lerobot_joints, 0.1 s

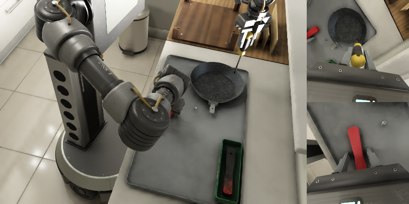R joints 78 26 -108 123 -55 -22 -92, 375 -80 24, 1 34 -94, 100 -2 0, 53. L joints 119 19 -120 98 -67 24 122, 544 182 240, 0 2 -100, 69 72 1, 33. Torso joints 745. Base. Camera 588 -800 941, -24 61 -76, 90 43 6
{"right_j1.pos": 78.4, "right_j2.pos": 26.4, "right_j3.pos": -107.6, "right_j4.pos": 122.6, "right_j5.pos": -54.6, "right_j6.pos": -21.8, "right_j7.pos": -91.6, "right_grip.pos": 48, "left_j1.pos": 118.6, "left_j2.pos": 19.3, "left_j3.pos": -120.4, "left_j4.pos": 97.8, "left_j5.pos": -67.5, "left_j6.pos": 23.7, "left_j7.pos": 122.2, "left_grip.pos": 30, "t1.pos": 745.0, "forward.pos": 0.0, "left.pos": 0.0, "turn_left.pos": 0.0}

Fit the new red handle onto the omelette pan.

{"right_j1.pos": 78.4, "right_j2.pos": 26.4, "right_j3.pos": -107.6, "right_j4.pos": 122.6, "right_j5.pos": -54.6, "right_j6.pos": -21.8, "right_j7.pos": -91.7, "right_grip.pos": 11, "left_j1.pos": 118.6, "left_j2.pos": 19.4, "left_j3.pos": -120.4, "left_j4.pos": 97.8, "left_j5.pos": -67.5, "left_j6.pos": 23.7, "left_j7.pos": 122.2, "left_grip.pos": 21, "t1.pos": 745.0, "forward.pos": 0.0, "left.pos": 0.0, "turn_left.pos": 0.0}
